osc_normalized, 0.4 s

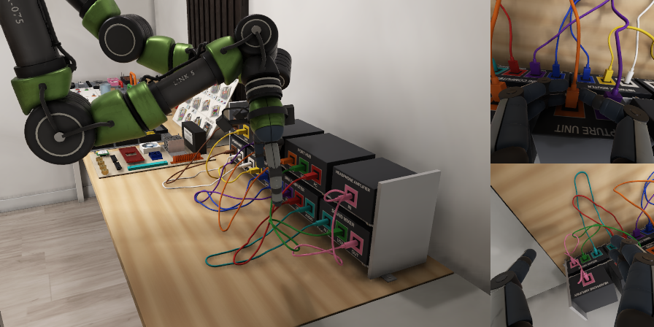R 467 -326 995, 14 10 -98, 32 94 14, 112, tips 0 -65 145, 12 64 146, -12 65 147. L 620 -14 917, 7 -2 -100, 0 100 -2, 13, tips 0 16 130, 12 -13 131, -12 -15 131. Base. Camera 114 -978 1305, 39 85 -36, 91 -42 0

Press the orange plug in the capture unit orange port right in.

[0.000, 0.000, 0.000, 0.000, 0.000, 0.000, -0.79, 0.000, 0.000, 0.000, 0.000, 0.000, 0.000, 0.000, 0.000, 0.000, 0.000, 0.000, 0.000, 0.000, 0.000, 0.000, 1.00, 0.000, -0.101, -0.077, 0.000, 0.083, -0.051, 0.000, 0.089, -0.052, 0.000, 0.000, 0.000]
